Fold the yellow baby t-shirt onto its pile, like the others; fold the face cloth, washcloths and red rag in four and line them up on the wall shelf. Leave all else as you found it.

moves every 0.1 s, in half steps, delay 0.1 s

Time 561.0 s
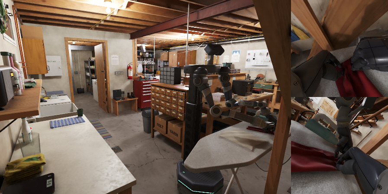C512 R764644558544588517582452531000t515545624i518554626m506545563r490543556l478542551e651600567 L776644565471594481429492570001t515465625i516442625m506456574r490460566l479461560e737608662

L507500510i499498500
L507500510
L509500508
L507500507
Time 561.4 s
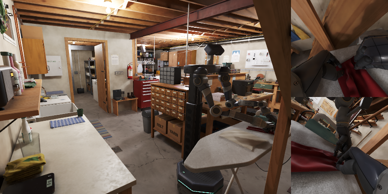C512 R764644558544588517582452531000t515545624i518554626m506545563r490543556l478542551e651600567 L778644567471594481429492570001t515465625i516442625m506456574r490460566l479461560e737608663

L503500506
hold
hold
hold
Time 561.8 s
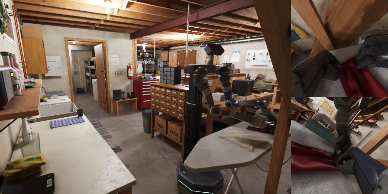C512 R764644558544588517582452531000t515545624i518554626m506545563r490543556l478542551e651600567 L779644568471594481429492570001t515465625i516441625m506456574r490460566l479461560e737608663

Li499499501
R499498501t502516493i502481491
Rt504526486i504471484m500500501
R499498501t505532482i506466480
R497494500m500500501
R497490500t507531483i507467481m500500499
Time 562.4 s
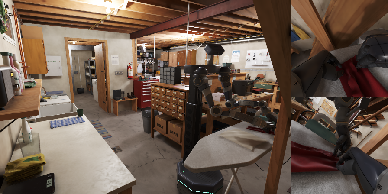C512 R764644559544588517582453531000t513545624i516553625m506545563r490543556l478542551e651600567 L779644568471594481429492570001t515465625i516442626m506456574r490460566l479461560e737608663

R500490500t506521489i504476487m500499502r500499502l501499501 Li499497500
R503492497t505502498i501495497m500499507r500497504l501498505
R504494498t504488501i498508500r500498508l501498507
R504496498t503488501i498509500m500500506l500499504
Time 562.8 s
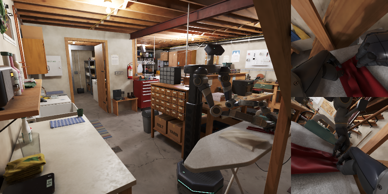C512 R764643558544588517582453531000t512545623i517552625m506544566r490541558l479541553e651599567 L779644568471594481429492570001t515465625i516442625m506456574r490460566l479461560e737608663

R503500500m500500502
R501504501m500500502r500500502l500500502
R499506501m500500502r500500502l500499502
R497506503l500500502
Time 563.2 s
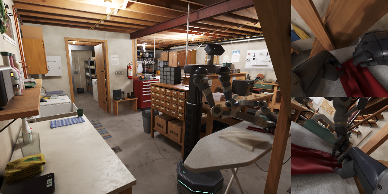C512 R765643558544588517582453531003t515534624i516561625m506544572r490540565l479540557e652599567 L779644568471594481429492570001t515465625i516442625m506456574r490460566l479461560e737608663

R497506503t500498501m500500502l500499501
Rt500497501
Rt500496501
Rt500495501
hold
Rt500495501
R500508503t500494501
hold
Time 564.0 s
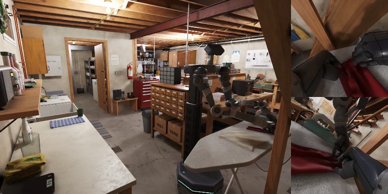C512 R765643558544588517582452531003t515534624i515561625m506544574r490540566l478539560e652599567 L779644568471594481429492570001t515465625i516441625m506456574r490460566l479461560e737608663

R497508503t500494502
R497508503t500494502 L501500501
hold
Rt500493502
Li499499501
Rt499492502
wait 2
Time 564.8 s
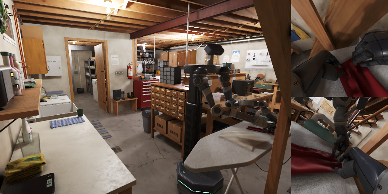C512 R765643558544588517582452531004t515534624i515561625m506544574r490540566l478539560e652599567 L779644568471594481429492570001t515465625i516442626m506456574r490460566l479461560e737608663

Rt499491501 L503502503
L506502505
L507502510
R497508503t499491502 L509502511
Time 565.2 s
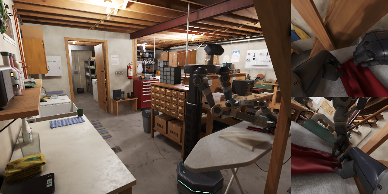C512 R765643558544588517582452531004t515533624i515561625m506544574r490540566l478539560e652599567 L780644568471594481429492570001t515465625i516442626m506456574r490460566l479461560e737608663

L507502510i500498500
Rt499491502 L507502510
L507502510
L507500510i499497500
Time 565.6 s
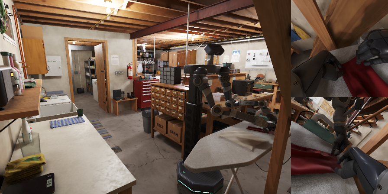C512 R765643558544588517582452531005t515533624i515561625m506544574r490540566l478539560e652599567 L782644570471594481429492570001t515465625i516442626m506456574r490460566l479461560e737608664

Rt499491502 L506500505
R497508503
hold
hold
R496498502499500501500t499491501 L499490501501502499500
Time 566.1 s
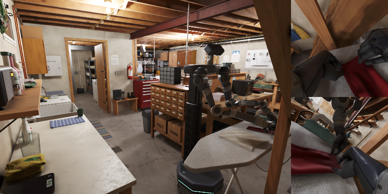C512 R765643558544588517582452531005t515533625i515561625m506544574r490540566l478539560e652599567 L783645571471594481429492570001t515465625i516442625m506456574r490460566l479461560e737608664

R494488500497502503500 L499480501
R487476499497506506500 L494474500501502496500i500499500
R479468497498512509500 L487472502501500493500i500501500
R469468493499518510500t501505499 L478480504500498489500
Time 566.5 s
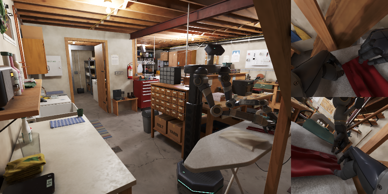C512 R764640557542589515584455530013t514525625i515561625m506544574r490540566l478539560e650599566 L783641571472594482430493571002t515465625i516440625m506456574r490460566l479461560e738608664

R461474492499524510500t501508499 L475488504498494485500i500501500
R457478490498526511500 L475492504499494483500i500501500
R460478490499526513500 L475492504499494483500
R461478489499528513500 L476492502498494485500
